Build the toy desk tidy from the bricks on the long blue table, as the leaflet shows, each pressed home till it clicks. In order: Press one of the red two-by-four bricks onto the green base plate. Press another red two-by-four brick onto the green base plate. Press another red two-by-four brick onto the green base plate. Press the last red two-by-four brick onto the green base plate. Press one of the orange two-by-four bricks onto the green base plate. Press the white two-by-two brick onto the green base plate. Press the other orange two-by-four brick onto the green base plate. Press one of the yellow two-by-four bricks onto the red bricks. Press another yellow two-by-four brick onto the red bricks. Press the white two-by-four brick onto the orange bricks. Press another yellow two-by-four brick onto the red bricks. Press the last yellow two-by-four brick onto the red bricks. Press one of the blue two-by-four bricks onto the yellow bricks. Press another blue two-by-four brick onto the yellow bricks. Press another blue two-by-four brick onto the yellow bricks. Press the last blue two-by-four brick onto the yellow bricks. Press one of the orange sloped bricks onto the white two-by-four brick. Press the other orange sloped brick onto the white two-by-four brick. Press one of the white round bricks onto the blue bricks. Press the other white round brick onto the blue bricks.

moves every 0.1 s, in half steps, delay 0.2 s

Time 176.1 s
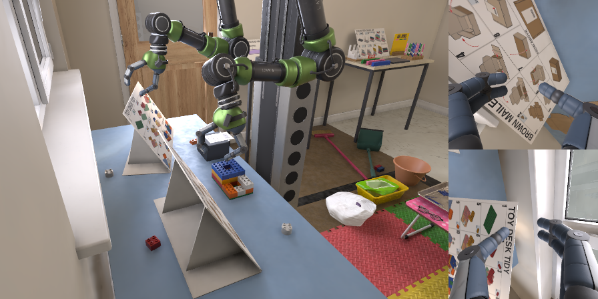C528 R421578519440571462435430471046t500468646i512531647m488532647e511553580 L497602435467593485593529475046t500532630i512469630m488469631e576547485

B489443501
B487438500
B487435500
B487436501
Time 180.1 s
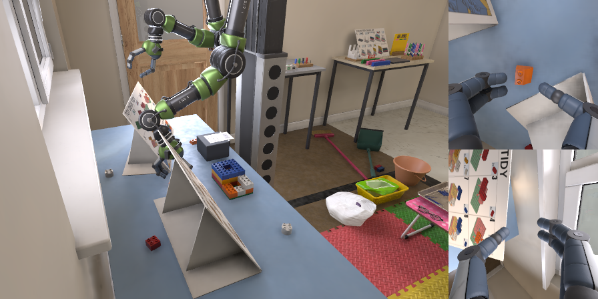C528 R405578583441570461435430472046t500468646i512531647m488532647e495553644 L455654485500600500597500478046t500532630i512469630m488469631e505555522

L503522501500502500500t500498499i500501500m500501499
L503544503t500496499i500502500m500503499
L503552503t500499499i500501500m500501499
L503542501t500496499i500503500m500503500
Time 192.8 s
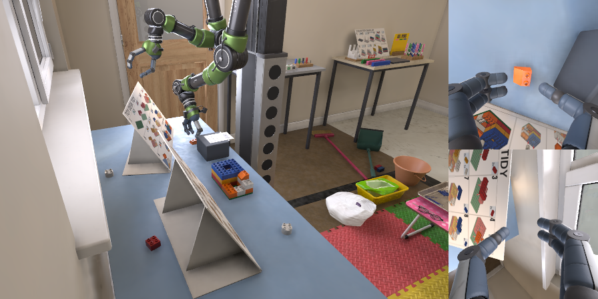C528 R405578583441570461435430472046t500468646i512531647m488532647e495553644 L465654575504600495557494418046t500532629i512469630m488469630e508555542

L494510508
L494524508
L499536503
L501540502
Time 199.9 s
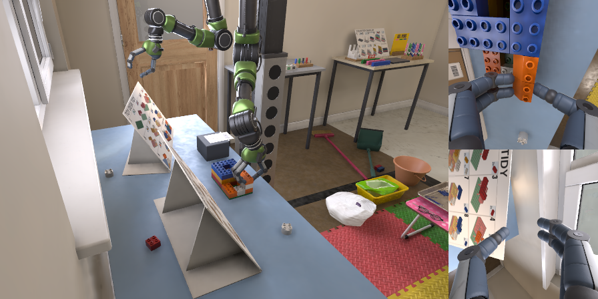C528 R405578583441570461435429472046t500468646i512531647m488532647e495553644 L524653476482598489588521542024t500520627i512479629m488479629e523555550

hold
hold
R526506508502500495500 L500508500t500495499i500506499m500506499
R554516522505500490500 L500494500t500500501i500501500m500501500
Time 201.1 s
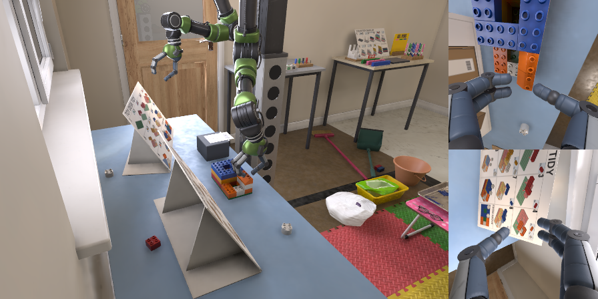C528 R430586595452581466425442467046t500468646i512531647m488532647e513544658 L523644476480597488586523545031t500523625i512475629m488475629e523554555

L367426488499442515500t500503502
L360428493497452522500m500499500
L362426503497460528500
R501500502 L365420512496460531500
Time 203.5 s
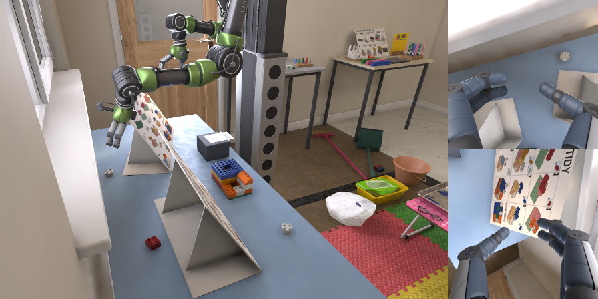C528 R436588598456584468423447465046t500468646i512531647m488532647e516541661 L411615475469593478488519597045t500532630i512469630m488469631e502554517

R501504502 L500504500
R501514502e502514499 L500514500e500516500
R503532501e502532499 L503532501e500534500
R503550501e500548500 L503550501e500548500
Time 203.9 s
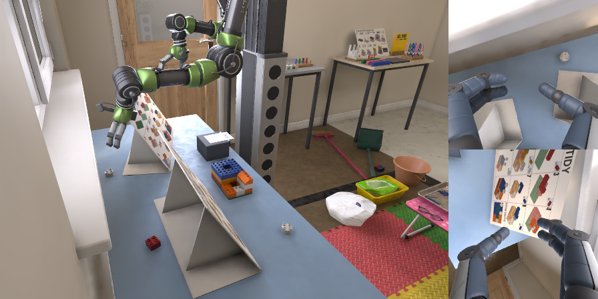C528 R436589598456584468423447465046t500468646i512531647m488532647e516541661 L411616475469593478488519597045t500532630i512469630m488469631e502554517

R502564499e501552502 L503562501e500554500
R502562499e502552499 L501560502e497552499
R502558499e502552499 L501556502e500552500
R503550501e502552499 L501550502e500552500
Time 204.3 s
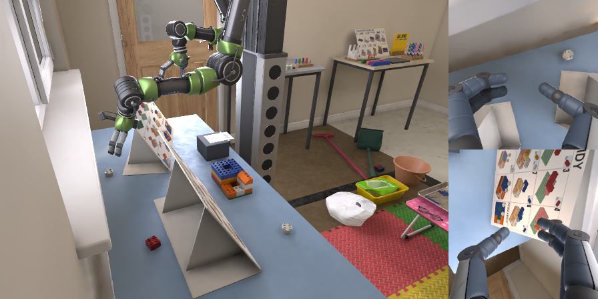C528 R436597598456584468423447465046t500468646i512531647m488532647e517547661 L411624475469593478488519597045t500532630i512469630m488469631e502560517

R503550501e502552499 L503550501e500552500
R503550501e502552499 L502550499e500552500
R503546501e502552499 L502546499e500552500
R503534501e499552498 L502536499e500550500
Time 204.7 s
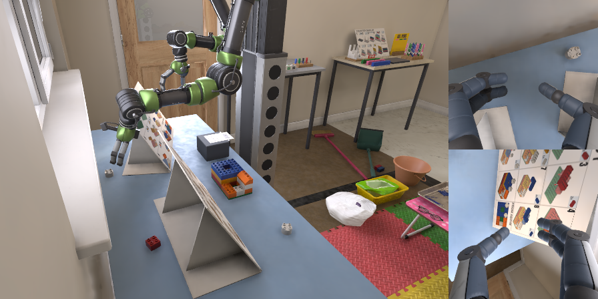C528 R436606598456584467423447465046t500468646i512531647m488532647e517556661 L411634475469593478488519597045t500532630i512469630m488469631e502569517

R501518502
hold
hold
hold
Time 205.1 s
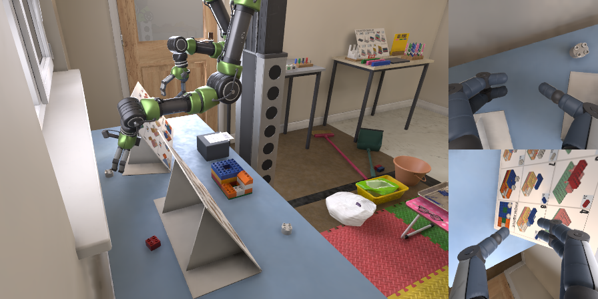C528 R436612599456584468423447465046t500468646i512531647m488532647e517564661 L411639475469593478488519597045t500532630i512469630m488469631e502578517

hold
L482514527510502503500
R502500499 L461532553518504504500
L442546577526504508500
L436554585529504509500
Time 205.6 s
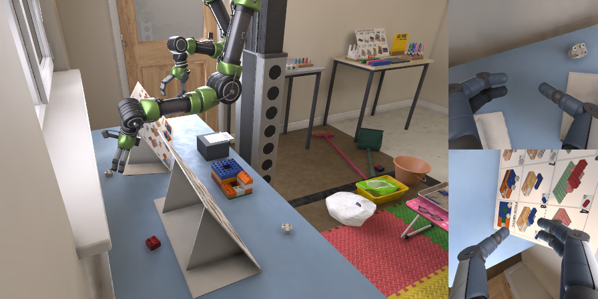C528 R436612599456584468423447465046t500468646i512531647m488532647e517564661 L409640477468593481488516598045t500532630i512469630m488469631e502578517

L434552586529504509500
L439552582529506509500
L450542570524504509500
L461532553520504508500
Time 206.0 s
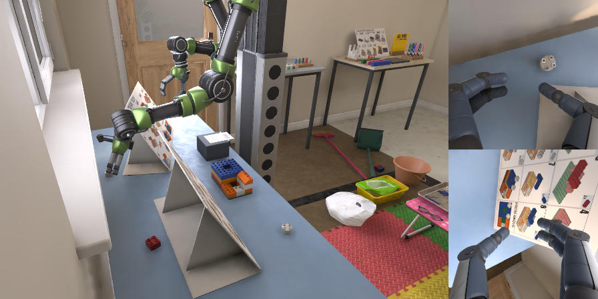C528 R436612598456584468423447465046t500468646i512531647m488532647e516565661 L398649491464593496490500600045t500532630i512469630m488469631e495576516

L477518533
hold
hold
hold
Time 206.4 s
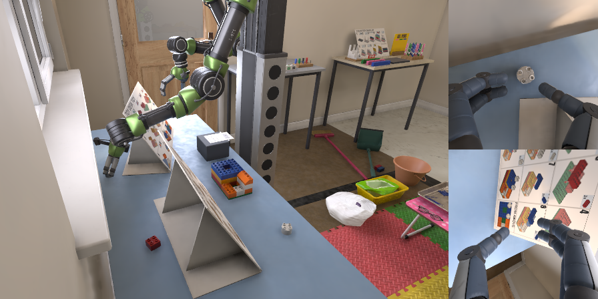C528 R436612598456584468423447465046t500468646i512531647m488532647e516565661 L392655500461592507492490599045t500532630i512469630m488469631e487573514

hold
L487510505497496497500t500499500i500501500m500501500
L475520508494492494500i500500501
L474530509t500497499i500502500m500502500
L484530503497494497500t500497500i500503500m500503500
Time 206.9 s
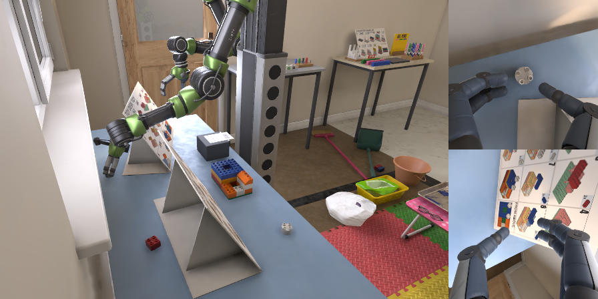C528 R436612598456584468423447465046t500468646i512531647m488532647e516564661 L391655500461592506492490599045t500532630i512470630m488469631e486572513

L496526501t500496498i500503499m500503499
L502518499t500499500i500502500m500502500
L502510499
Lt500501501
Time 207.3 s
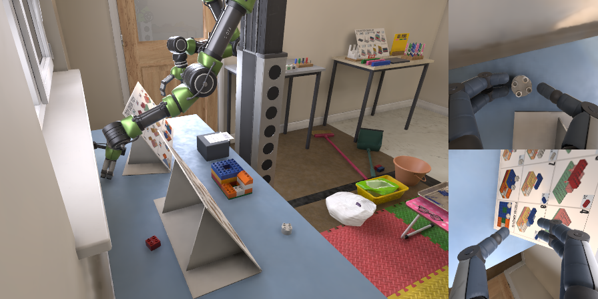C528 R436612598456584468423447465046t500468646i512531647m488532647e516565661 L388660501463593503488492599040t500528629i512472630m488472630e480569512

hold
Lt500496500i500504500m500504500
Li500505500
Lt500495500m500504500
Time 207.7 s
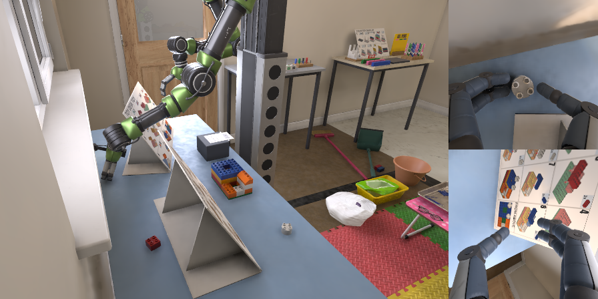C528 R436612598456584468423447465046t500468646i512531647m488532647e516564661 L388662501463593503488492599039t500529629i512473630m488473630e479569512

Lt500495500i500505500m500504500
Lt500496500i500505500m500504500
Lt500495500i500505500m500504500
Lt500499500i500499500m500500501
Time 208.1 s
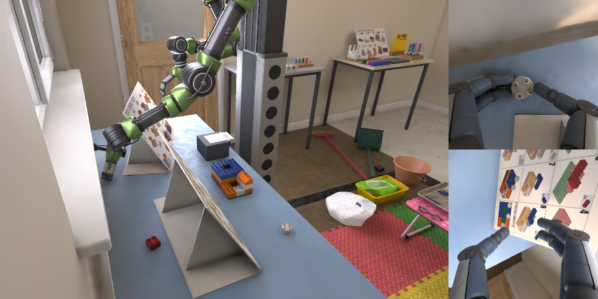C528 R436612598456584468423447465046t500468646i512531647m488532647e516565661 L388662501463593503488492599028t500523629i512478630m488478630e479569512

Lt500494497i500503498m500504498
Lt500489493i500507496m500508496
Lt500486491i500511495m500511495
Lt500487493
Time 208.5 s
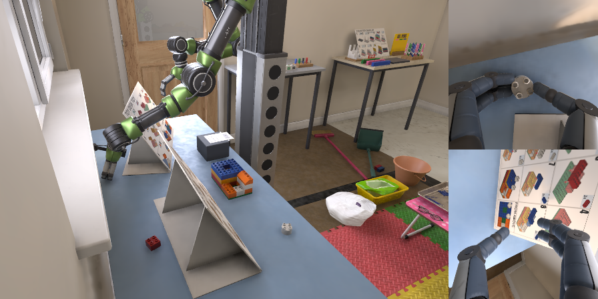C528 R436612598456584468423447465046t500468646i512531647m488532647e516564661 L388662501463593503488492599026t500521629i512479630m488478630e479569512

Lm500512495
Lt500489495
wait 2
L504488501
L508476497503502501500
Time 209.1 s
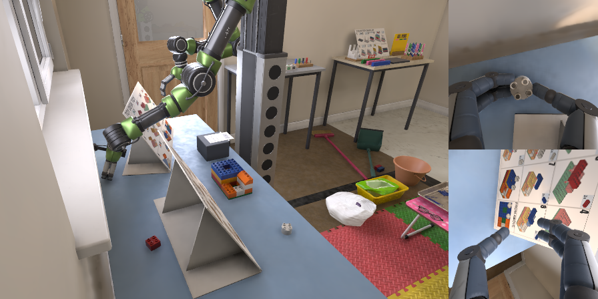C528 R436612598456584468423447465046t500468646i512531647m488532647e516564661 L388662501463593503488492599023t500519627i512480630m488478630e479569512

L521466493504508505500
L537462483505512509500
L553456463497510503500t500489496m500513494
L560448439485502499500
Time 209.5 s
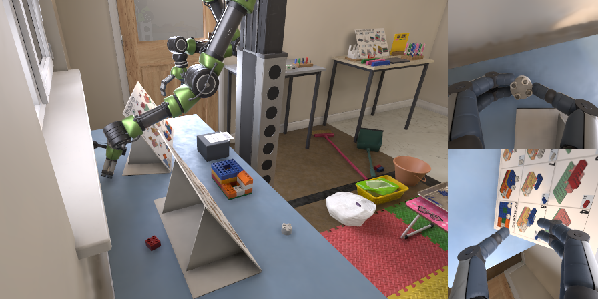C528 R436612598456584468423447465046t500468646i512531647m488532647e516565661 L389658500462592505490491599023t500519627i512480630m488478631e482570513

L567438418472496493500
L574434407466492488500
L575430403464490487500
L572434408466490488500
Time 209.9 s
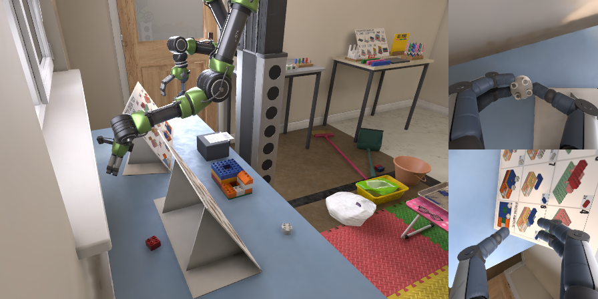C528 R436612598456584468423447465046t500468646i512531647m488532647e516564661 L399649490462593497492500600024t500519628i512480630m488478631e493575515

L551452434474494492500
hold
hold
hold
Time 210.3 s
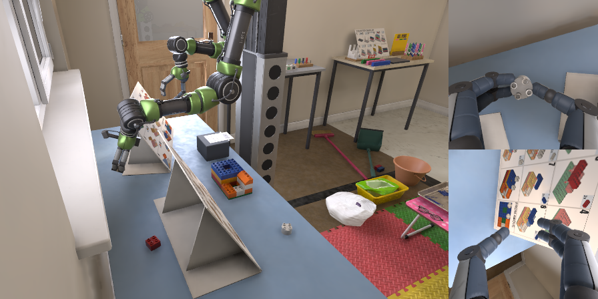C528 R436612598456584468423447465046t500468646i512531647m488532647e516565661 L410640476468593479488517598024t500519628i512480630m488478631e502578517

hold
Lt500490495i500511495m500513492
hold
hold
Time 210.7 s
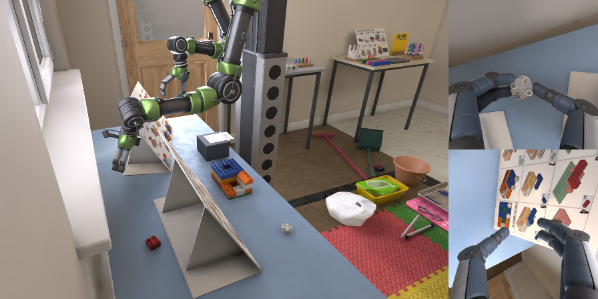C528 R436612598456584468423447465046t500468646i512531647m488532647e516565661 L411639475469592478488519597024t500519628i512480630m488478631e502578517

L501498502
hold
hold
L522476507485518505500
L543454515469540508500
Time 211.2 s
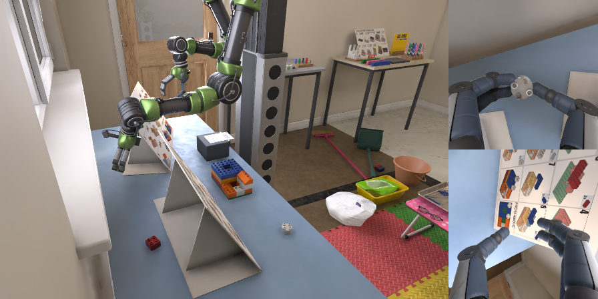C528 R436612598456584468423447465046t500468646i512531647m488532647e516565661 L411639475469592478488519597024t500520628i512480630m488478630e502578517

L569432523454560507500
L586422528446572502500
L594420529442576497500
L599424530440576491500
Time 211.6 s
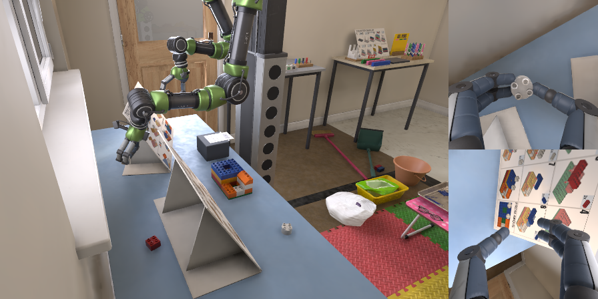C528 R436612598456584468423447465046t500468646i512531647m488532647e516565661 L417632477459586470509536593024t500520628i512480630m488478630e509580522

L604430532440574487500
L608438533442572480500
L615448533447572474500
L617460534450572466500
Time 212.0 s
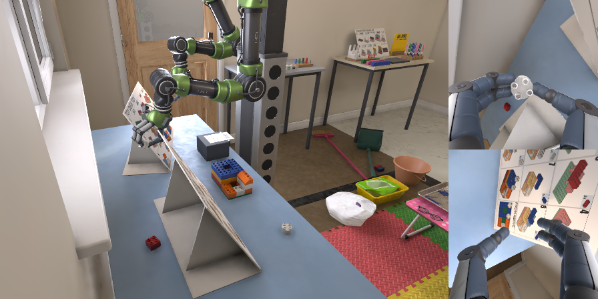C528 R436612598456584468423447465046t500468646i512531647m488532647e516565661 L434619482448577463547562563024t500520628i512481630m488478630e526581533

L622474535457572460500
L622486535459574455500
L622498535464574451500
L622508535466576450500t500490496m500513492
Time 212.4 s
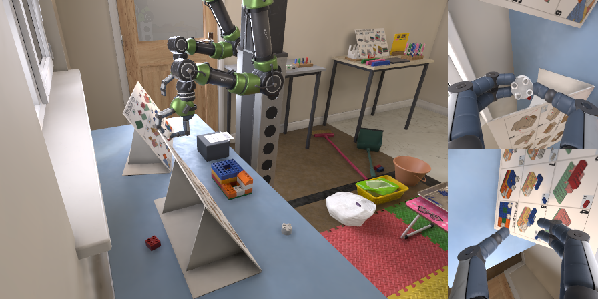C528 R436612599456584468423446465046t500468646i512531647m488532647e516565661 L454612488447577464577562518024t500520628i512481630m488478630e543578541

L619520533474580443500
L616532530482584434500
L610544530488586428500
L605554530494588426500
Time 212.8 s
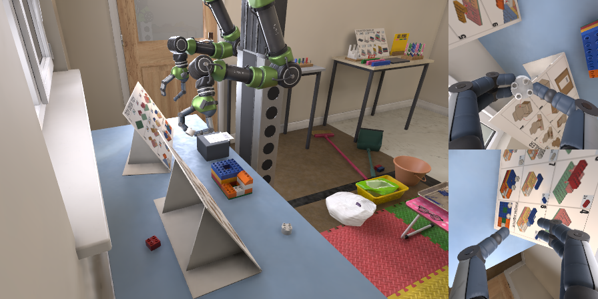C528 R436612599456584467423446465046t500468646i512531647m488532647e516565661 L474614494456585472589535470024t500520628i512481630m488478630e561571546

L601564529499592429500
R500500500 L596570526506594430500
L593578525513594432500
L587580525520592430500
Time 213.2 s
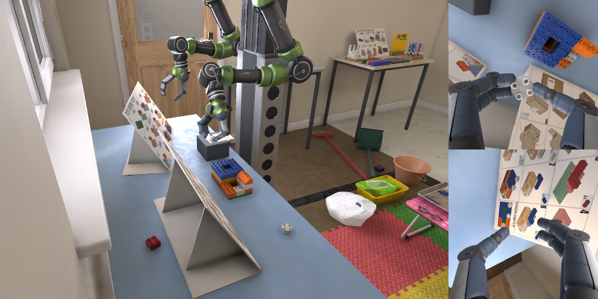C528 R436612598456584468423446465046t500468646i512531647m488532647e516565661 L492623499484598485568499426024t500520628i512481630m488478630e571565545

L573574522525582432500
L556566517527566436500
L533556510521542455500
L516546505
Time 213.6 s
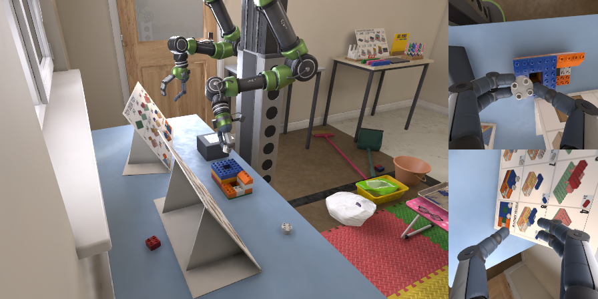C528 R437612599456584468423446465046t500468646i512531647m488532647e516564661 L507636504519598496520492402024t500520628i512481630m488478630e575563543

L505530502
hold
hold
hold
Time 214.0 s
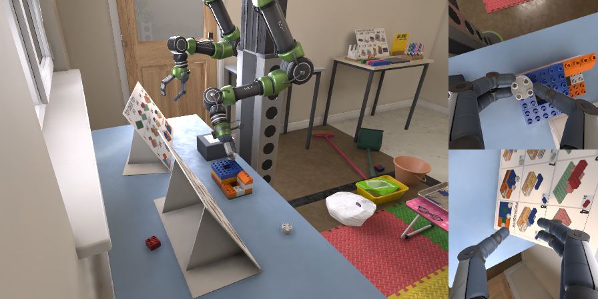C528 R436612599456584468423446465046t500468646i512531647m488532647e516564661 L511644505534594499505497400024t500520628i512481630m488478630e571566542

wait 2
L499500498
L497500499
hold
L497500499
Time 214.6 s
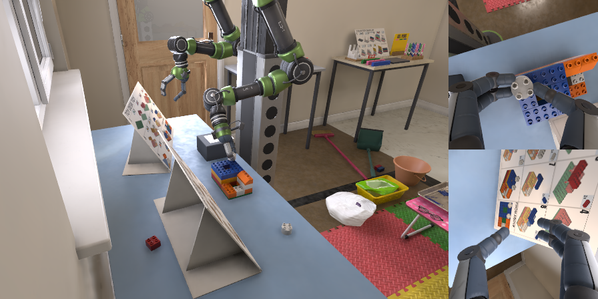C528 R437612599456584468423446465046t500468646i512531647m488532647e516564661 L511644505534594499506497400024t500520628i512481630m488478630e571566542

hold
hold
hold
L499502498502504499500
L499506498503510501500
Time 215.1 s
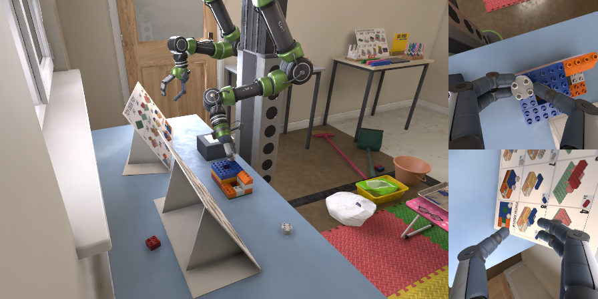C528 R437612599456584468423446465046t500468646i512531647m488532647e516564661 L511644505534594499506497400024t500520628i512481630m488478630e571566542

L499508498
L499512498
L499514498
L500516500
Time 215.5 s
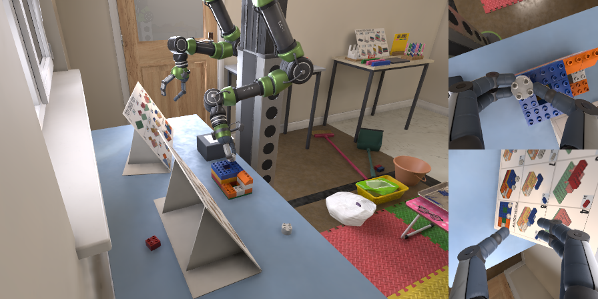C528 R437612599456584468423446465046t500468646i512531647m488532647e516564661 L511645504533594499501498400024t500520628i512481630m488478630e571566543

L500518500
L500522500
hold
Lt500487493i500509496m500511497
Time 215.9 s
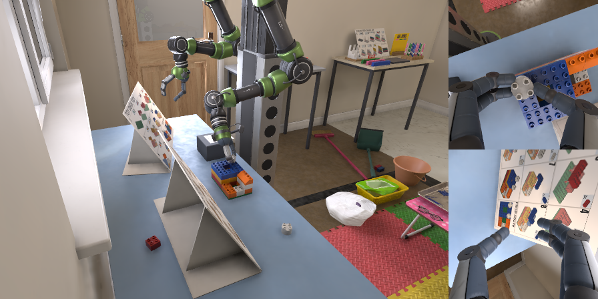C528 R437612599456584467423446465046t500468646i512531647m488532647e516564661 L511646504533594498501498400024t500521628i512481629m488478629e571566543

hold
hold
L500504500t500493498i500505499m500506499
L498496501t500501500i500501500m500501499
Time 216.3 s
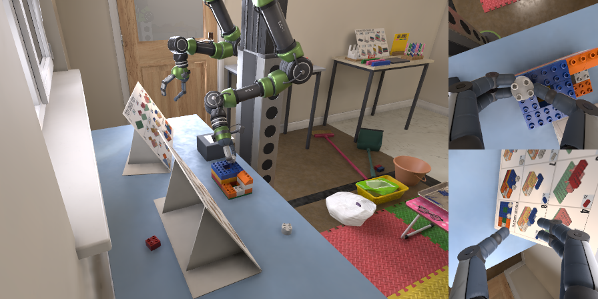C528 R437612599456584467423446465046t500468646i512531647m488532647e516564661 L511647504533594499501498400024t500520627i512481629m488478629e571566543

L498494501t500502501i500499500m500499499
L498490501t500503501i500498500m500498499
L500468500t500504501i500497500m500496500
L495444498498496501500t500501500i500500499m500499500
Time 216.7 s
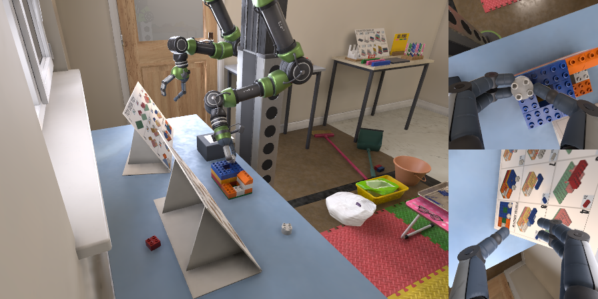C528 R437612599456584468423446465046t500468646i512531647m488532647e516565661 L511646504533594499501498400027t500522627i512479630m488477629e571566543

L473436484496476506500t500507500i500492500m500494501
L447444468491450510500t500507501i500492501
L424456446488424515500m500495501
L417466429485406518500i500496501m500497501
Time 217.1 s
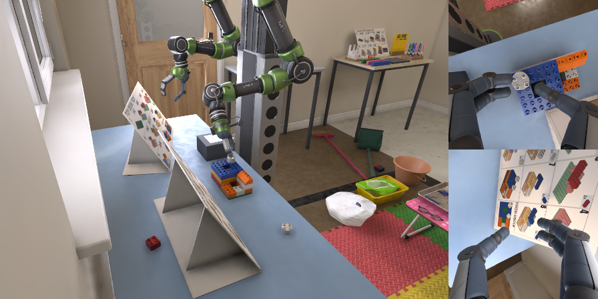C528 R437612599456584468423446465046t500468646i512531647m488532647e516565661 L508638503531595500508497400035t500527628i512475629m488474629e571565544

L434478411485396518500t500502501
L457492398485392518500
L492510389486392515500
L522526385486392513500
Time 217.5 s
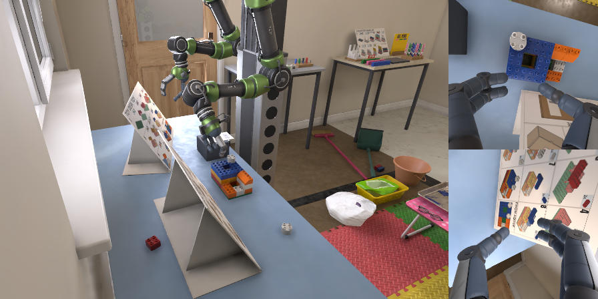C528 R436612599456584468423446465046t500468646i512531647m488532647e516564661 L496633491519598506559493419045t500532629i512470630m488470630e551574546

L549540384483392512500
L569550388480392511500
L582556394478394510500
L588558400478394510500
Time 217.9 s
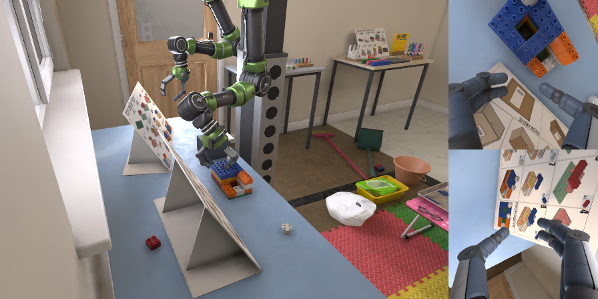C528 R436612599456584468423446465046t500468646i512531647m488532647e516564661 L499637472506600506596496471045t500532630i512470630m488470630e532579543

L589556408475394508500
L587552413475392508500
L582546417475392508500
L575540422476392510500
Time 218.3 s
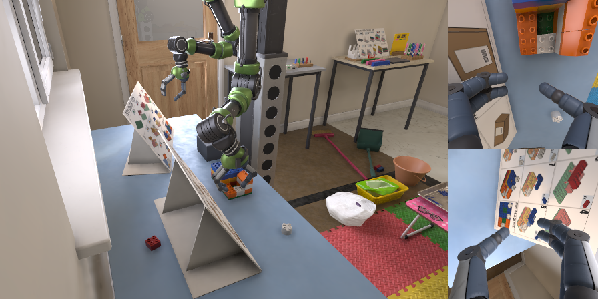C528 R436612598456584468423446465046t500468646i512531647m488532647e516564661 L513647454500600495594502533046t500532630i512470630m488470630e523581534

L567534424479394512500
L561526426481394513500
L556516430486392515500
L554508435491392518500
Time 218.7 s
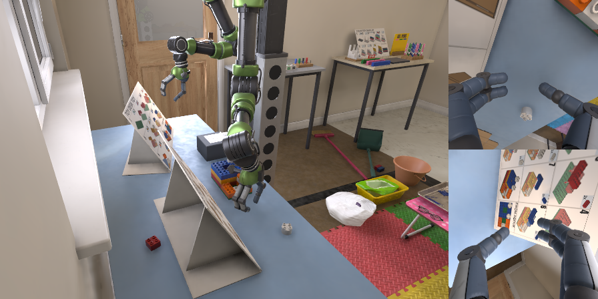C528 R436612598456584468423446465046t500468646i512531647m488532647e516564661 L525654441501598482557515581046t500532630i512470630m488470630e521580523

L550500443496392520500
L548496450500392523500
L546490461506392523500
L547488471510392524500
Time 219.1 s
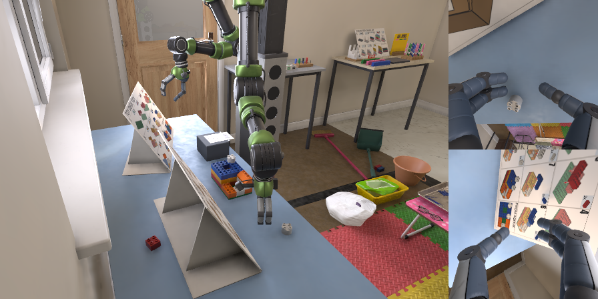C528 R436612598456584468423446465046t500468646i512531647m488532647e516564661 L534655429504598478496522597046t500532630i512470630m488470630e523578509

L547486482514394523500
L545486491518394521500
L546488499520394521500
L546490503521396518500
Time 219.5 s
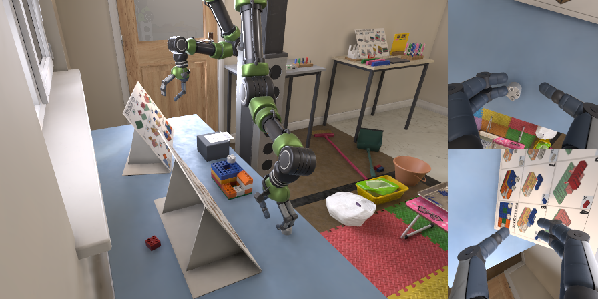C528 R437612598456584468423446465046t500468646i512531647m488532647e516564661 L542654424502599486436512576046t500532630i512470630m488470630e529575500

L542492505520410516500
L535494505518428511500
L523496505513456506500
L511498502505478502500
